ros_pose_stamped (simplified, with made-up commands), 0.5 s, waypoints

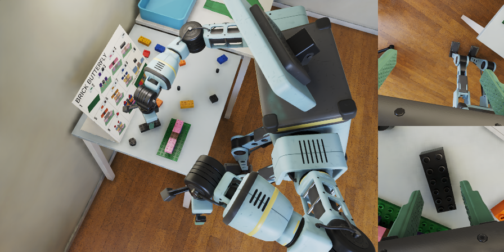R 558 -86 792, 0 -1 -100, 39 -92 0, 49. L 385 355 1176, 0 0 -100, 0 -100 0, 110. Base. Camera 458 553 2023, -6 -45 -89, -100 2 5
right_pose: {position: {x: 0.5576, y: -0.0855, z: 0.7921}, orientation: {x: 0.980, y: 0.199, z: -0.002, w: 0.003}}
right_gripper: {position: 0.0493}
left_pose: {position: {x: 0.3855, y: 0.3551, z: 1.1764}, orientation: {x: 1.000, y: 0.001, z: -0.001, w: 0.000}}
left_gripper: {position: 0.1100}
base: {forward: 0.0000, left: 0.0000, turn_left: 0.000}

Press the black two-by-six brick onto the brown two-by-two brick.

right_pose: {position: {x: 0.5556, y: -0.0839, z: 0.7617}, orientation: {x: 0.979, y: 0.204, z: -0.002, w: 0.003}}
left_pose: {position: {x: 0.3855, y: 0.3551, z: 1.1762}, orientation: {x: 1.000, y: 0.001, z: -0.001, w: 0.000}}
